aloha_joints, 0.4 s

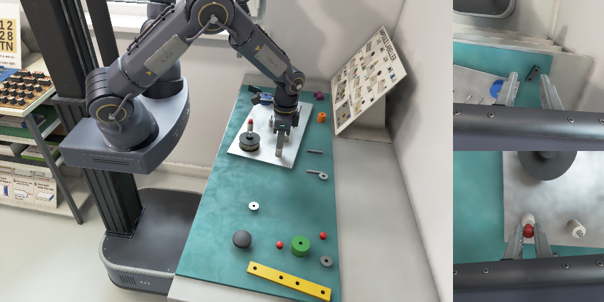R joints -23 55 -6 88 -20 45 36, 504 -42 77, 0 0 -100, 4 100 0, 15. L joints -4 5 -28 120 -21 50 -11, 322 358 190, -1 0 -100, 0 100 0, 32. Torso joints 530. Base. Camera 461 -833 714, -12 74 -66, 99 16 0
[-0.073, 0.084, -0.487, 2.099, -0.373, 0.864, -0.184, 0.29, -0.393, 0.961, -0.103, 1.532, -0.346, 0.794, 0.633, 0.14, 0.530, 0.000, 0.000, 0.000]

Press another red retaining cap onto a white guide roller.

[-0.073, 0.084, -0.487, 2.100, -0.373, 0.864, -0.185, 0.29, -0.391, 0.968, -0.104, 1.533, -0.347, 0.784, 0.633, 0.00, 0.530, 0.000, 0.000, 0.000]
